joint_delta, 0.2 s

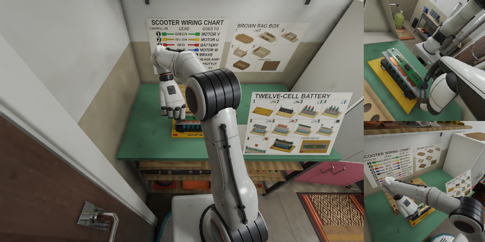R joints -19 32 76 -54 143 127, 522 147 93, -3 -1 -100, -96 -27 3, 16, tips 24 41 154, 25 91 156, 9 64 89, -14 61 80, -31 59 72. Torso joints 371. Base. Camera 20 153 635, 66 -4 -75, -5 -100 0

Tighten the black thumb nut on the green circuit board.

R499500500498501498500t500500500i500501500m500498509r500496505l500498505 B500500500
